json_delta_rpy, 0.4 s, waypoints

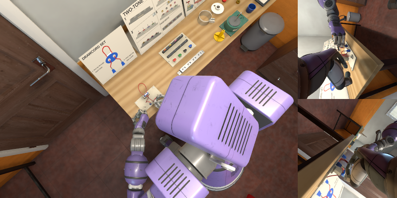R 350 -23 48, 99 14 -5, -15 98 -10, 0, tips 16 39 107, 19 51 108, 7 45 62, -11 43 56. L 354 130 49, 77 0 -64, 1 100 0, 5, tips 18 -32 107, 18 -61 108, 7 -44 74, -10 -40 66. Base. Camera 229 145 1038, 14 -13 -98, -68 -73 0

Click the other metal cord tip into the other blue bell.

{"right": {"position": {"x": -1.4, "y": -2.8, "z": -12.8}, "rotation": {"roll": -0.2, "pitch": 0.4, "yaw": 0.1}, "thumb": {"thumb_x": 4.1, "thumb_y": 18.9, "thumb_z": -13.1}, "index": {"index_x": 3.5, "index_y": -16.6, "index_z": -12.6}, "middle": {"middle_x": 0.0, "middle_y": 0.0, "middle_z": 0.1}, "ring": {"ring_x": 0.0, "ring_y": 0.0, "ring_z": -0.1}}, "left": {"position": {"x": 0.6, "y": -0.1, "z": 0.0}, "thumb": {"thumb_x": 0.0, "thumb_y": 0.0, "thumb_z": -0.1}, "index": {"index_x": 0.0, "index_y": 0.2, "index_z": 0.0}, "middle": {"middle_x": 0.0, "middle_y": -0.1, "middle_z": 0.2}, "ring": {"ring_x": 0.0, "ring_y": 0.0, "ring_z": 0.1}}}
